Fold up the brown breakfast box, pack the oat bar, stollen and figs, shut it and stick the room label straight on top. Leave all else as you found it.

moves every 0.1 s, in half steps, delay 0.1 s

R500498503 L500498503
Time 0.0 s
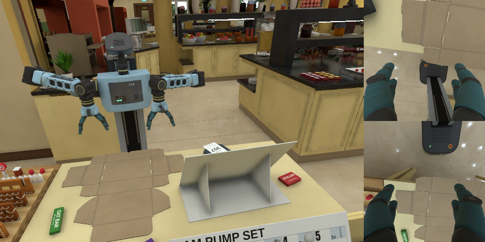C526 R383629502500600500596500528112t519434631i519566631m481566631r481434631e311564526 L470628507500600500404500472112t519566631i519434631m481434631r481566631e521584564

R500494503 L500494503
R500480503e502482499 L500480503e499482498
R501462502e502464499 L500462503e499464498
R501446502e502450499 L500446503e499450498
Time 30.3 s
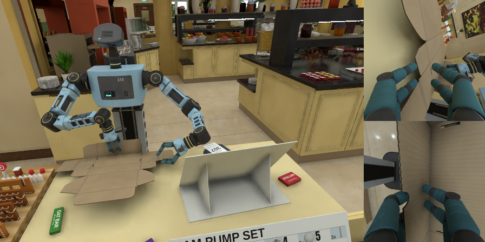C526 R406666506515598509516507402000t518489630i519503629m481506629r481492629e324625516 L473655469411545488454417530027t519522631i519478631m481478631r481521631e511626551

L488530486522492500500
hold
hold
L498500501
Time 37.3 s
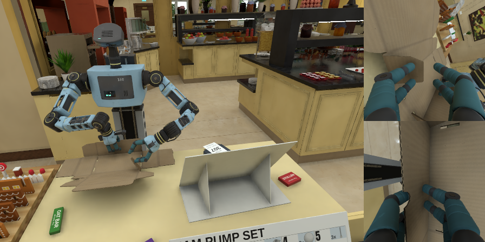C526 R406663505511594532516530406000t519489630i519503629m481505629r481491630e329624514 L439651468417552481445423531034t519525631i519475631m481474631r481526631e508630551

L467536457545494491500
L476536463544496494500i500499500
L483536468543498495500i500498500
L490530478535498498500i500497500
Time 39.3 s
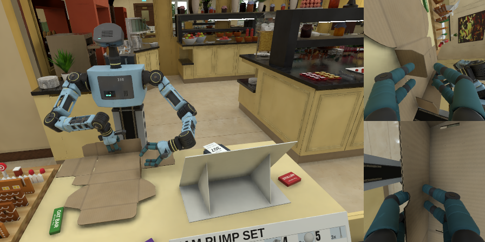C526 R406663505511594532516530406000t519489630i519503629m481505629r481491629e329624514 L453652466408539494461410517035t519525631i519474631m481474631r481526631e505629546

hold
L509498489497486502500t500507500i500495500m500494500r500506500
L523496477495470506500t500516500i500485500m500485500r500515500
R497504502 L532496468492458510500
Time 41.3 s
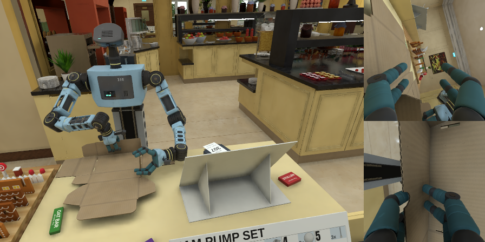C526 R406663505511594532516530406000t518489629i519503629m481505629r481492629e329624514 L447646450412491454495404528065t519541631i519459631m481459631r481540631e489643551

L489472547456516486500
L489476547456516486500
L487480548458516485500
L488484550457514484500
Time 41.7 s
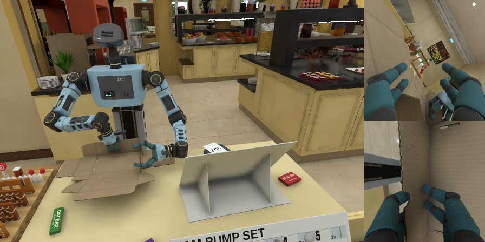C526 R406663505511594532516530406000t518489629i519503629m481505629r481492629e329624514 L446642457407488464491415552065t519541631i519459631m481459631r481540631e490643553

L487486551457514484500m500501500
L488490552459514483500
R498504501501500502500 L488494552459512483500
R500504497511500502500 L488498552457512481500
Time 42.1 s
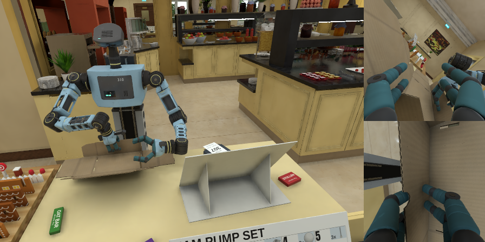C526 R406663505511594532516530406000t518489629i519503629m481505629r481492629e329624514 L444640466404490474488432572065t519541631i519459631m481459631r481540631e491644556

R501504494519500503500 L486502554459510480500
R501504492528500505500e524486486 L488504552459510480500
R501504492528500505500e522476480 L488508552459508480500m500502500
R500504493519500503500 L488512552461508479500
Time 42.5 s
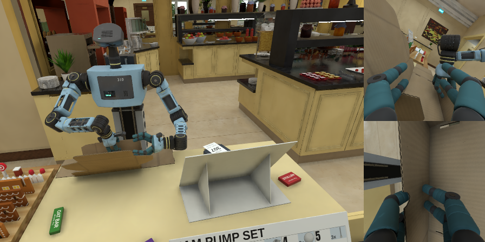C526 R406663504509590543516541410000t518489629i519503629m481505629r481492629e331623513 L442640475402497482485455588065t519541631i519459631m481459631r481540631e492644561

L488516552461506479500
L488520552460506481500
R500502500501500502500 L489524551460504484500
L490528548460502489500
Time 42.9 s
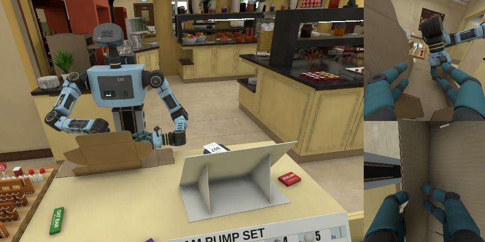C526 R406663503508587548516546413000t518489629i519503629m481505629r481492629e333621511 L440642483401505485484480597065t519541631i519459631m481459631r481540631e493644567

Rt501518491i500481490r500532476 L492528545464500491500
L494524533477500494500
L497518519m500502500
L498514514
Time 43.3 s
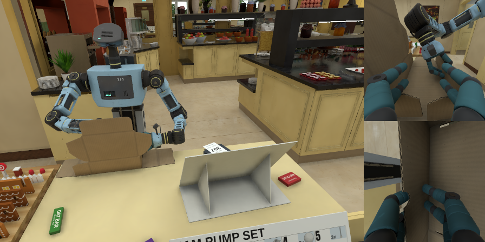C526 R406663503508587548516547413000t519489629i519503629m481505629r481492629e333620511 L439646490402507484484501599065t519541631i519459631m481459631r481540631e492645575

L498512511m500502500
L499512508
hold
L498510504r500504500
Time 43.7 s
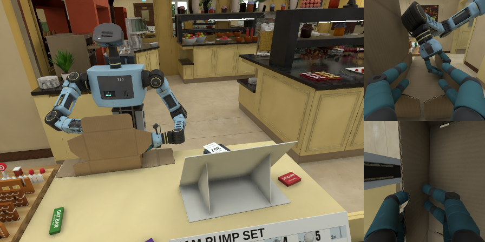C526 R406663503508587548516547413000t519489629i519503629m481505629r481492629e333620511 L439647492402507484484501599065t519541631i519459631m481460631r481537631e492645577

Lr500505500
Lr500507500
hold
Rt500510496i500490495m500484491r500518490 Lr500508500
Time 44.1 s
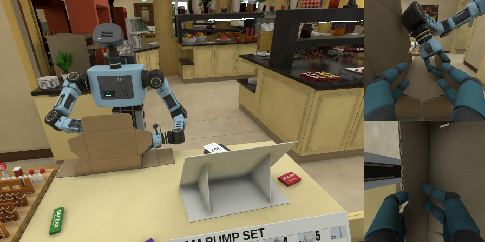C526 R406663503508587548516547413000t519489629i519503629m481505629r481492629e333620511 L438647492402508484484501599065t519541631i519459631m481461631r481537631e492645577

Rt499500500i500499500m500499500r500499500 Lm500500501r500509500
Rt500498500i500502500m500502500r500498500 Lr500509500
Rt500497500i500504500m500504500r500497500 Lm500499500r500509500
Rt501490500i500518501m500514501r500490500 Lr500509500
Rt500476500i500533501m500531501r500475500
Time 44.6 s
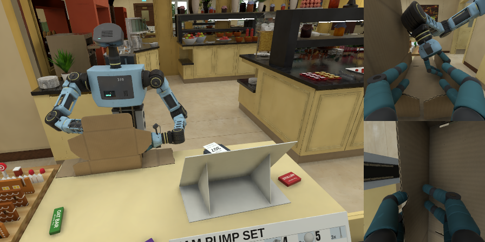C526 R406663503508587548516547413003t518485630i519505629m481507629r481488630e333620511 L438647492402508484484500599065t519541631i519459631m481460632r481540631e492645577

Rt500466500i500539501m500537501r500459498
Rt500463501i500540501m500539501r500460500 Lr500506499
Rt500464496i500539497m500545496r500462497 Lr500505499
Rt500464488i500540489m500559483r500465490 Lr500504499
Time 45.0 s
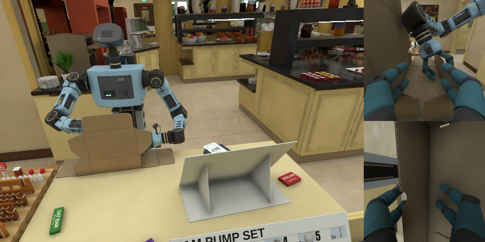C526 R406663504508587548516547413075t519451632i519542632m481532631r481452631e334620511 L438647492402508484484500599065t519541631i519459631m481460631r481543632e492645577

Rt500467482i500554471m500572461r500465482 Lr500503499
Ri500552465m500571453r500475485 Lr500502499
Ri500536467m500567448r500485490 Lr500502500
Ri500505494m500562442 Lr500502500
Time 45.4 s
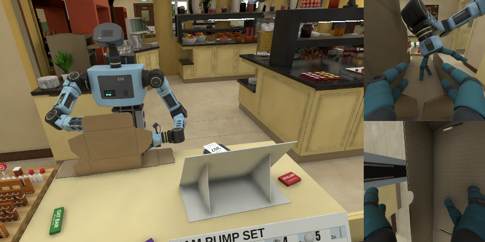C526 R406660505507588546515545412112t519409616i519593614m481554633r481413618e333619510 L438646493402508484484500599065t519541631i519459631m481459631r481543631e492645577

Ri500497503m500553441 Lr500502500
R498514494i500497503 Lr500501500
Ri500499501m500518467
Rm500517468
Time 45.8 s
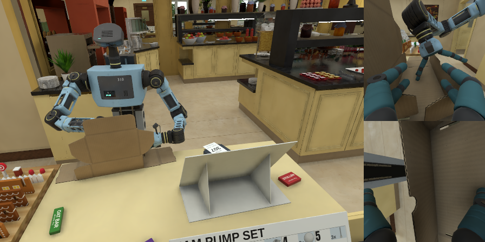C526 R406662504508589545515544411112t519406613i519595612m481600607r481406613e333620510 L438647492402508484484500599065t519541631i519459631m481461631r481542631e492645577

Rm500517470 Lm500498500r500501500
Rm500516471 Lm500497500r500501501
Rm500516473
Rm500515474 Lr500501501
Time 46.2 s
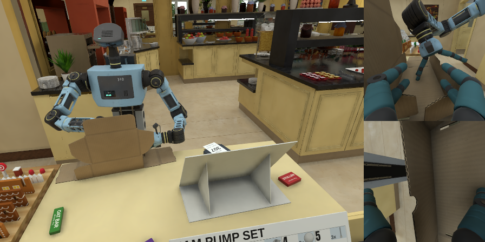C526 R406662504508589545516544411112t519406613i519595613m481600607r481406613e333620510 L438647492402508484484500599065t519541631i519459631m481461631r481541631e492645577

R493506497508500497500m500514476 Lm500497500
R487502495507502493500m500514477 Lr500501500
R478496493505504489500m500513479 Lm500496500
R473492492504504488500m500512480
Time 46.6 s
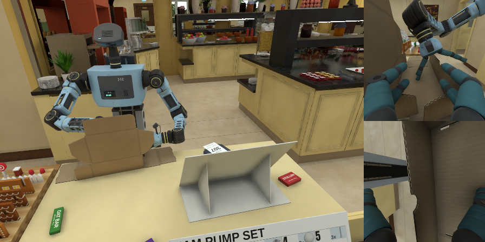C526 R406662504509589545516543411112t519406613i519594613m481600607r481406613e332620511 L438647492402508484484500599065t519541631i519459631m481461631r481540632e492645577

R473486492501504484500m500511482
R473484492501504484500m500511483
R464480491498506480500m500500499 Lr500502499
R449474487495508472500m500496504
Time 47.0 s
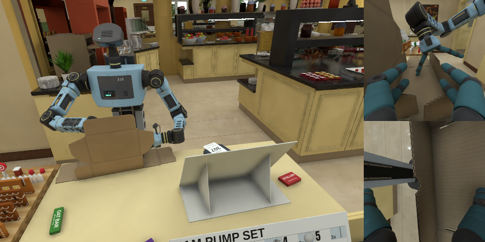C526 R401660502518587545518542411112t519406613i519594613m481600607r481406613e325621513 L438647492402508484484500599065t519541631i519459631m481460631r481540632e492645577

R431470482492508464500m500495505 Lm500496499
R419476481491508462500m500497503 Lr500503500
R423484483492508464500 Lm500495499
R436492486493506473500 Lm500495500
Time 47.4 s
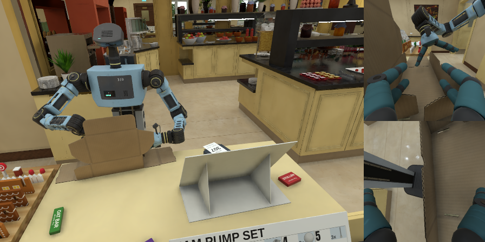C526 R391656499536584540521535409112t519406613i519594613m481595612r481406613e310621520 L438647492402508484484500599065t519541631i519459631m481460631r481540631e492645577

R450498488495506479500
R459500490496504483500
R460500491497504485500
R460500491497504485500
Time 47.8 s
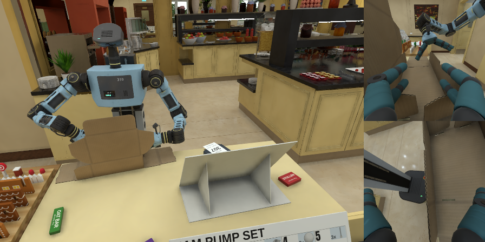C526 R382654497549579535522528407112t519406613i519594613m481595613r481406613e299619529 L438647492402508484484500599065t519541631i519459631m481459631r481540631e492645577

R460500491497504485500 Lm500497500
R460500491497504485500 Lr500503500
R462500490496504483500
R462500490496504483500
